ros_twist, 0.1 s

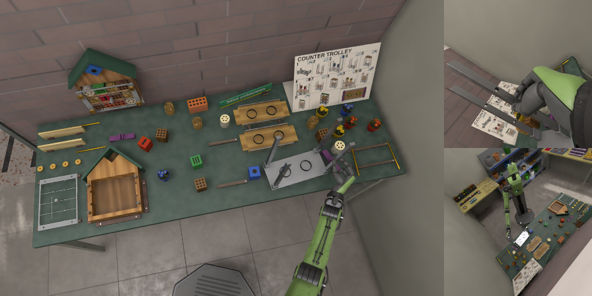R 735 -396 209, 90 43 3, 43 -90 1, 12, tips 14 32 124, 20 58 126, 7 58 125, -10 35 62. Base. Camera 221 -14 1381, 38 8 -92, 20 -98 -1

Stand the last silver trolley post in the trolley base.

twist: {linear: {x: 0.000, y: 0.000, z: 0.000}, angular: {x: 0.00, y: 0.00, z: 0.00}}
gripper: {position: 0.033}
thumb: {thumb_x: -0.020, thumb_y: -0.170, thumb_z: 0.000}
index: {index_x: 0.000, index_y: 0.000, index_z: 0.000}
middle: {middle_x: 0.010, middle_y: 0.000, middle_z: 0.000}
ring: {ring_x: 0.000, ring_y: 0.000, ring_z: 0.000}
cmd_vel: {linear: {x: 0.000, y: 0.000}, angular: {z: 0.00}}
